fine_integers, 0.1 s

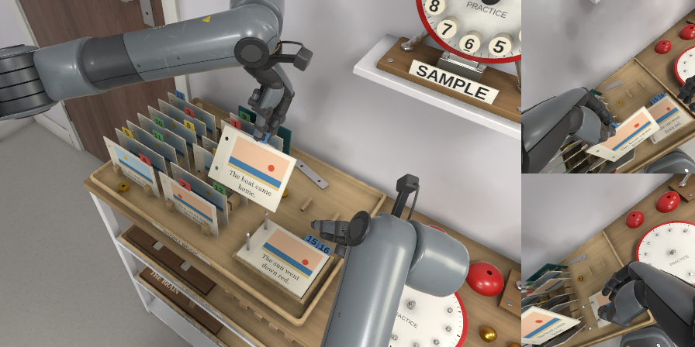R 609 -179 165, -14 90 -41, 62 -24 -75, 18, tips 17 29 124, 25 64 125, 6 64 125, -13 40 66. L 641 -4 248, -48 -6 -87, -87 -10 49, 0, tips 17 -41 123, 24 -54 124, 6 -54 124, -14 -43 56. Base. Camera 252 -340 727, 50 43 -75, 67 -74 2
60948,-17910,16486,-18618,-7491,-2894,1841,1686,2921,12367,2506,6410,12461,560,6415,12488,-1312,4033,6618,64139,-431,24826,20343,-18101,-4711,0,1651,-4143,12315,2415,-5442,12431,560,-5382,12440,-1355,-4273,5646,0,0,0

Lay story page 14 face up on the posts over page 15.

61370,-15624,17265,-17536,-8425,-4197,1851,1696,2916,12364,2492,6462,12453,560,6422,12485,-1340,4107,6552,64141,-400,24839,20367,-18072,-4692,0,2161,-7254,10732,2317,-3766,11648,560,-3760,11539,-1344,-4277,5638,1,0,-1
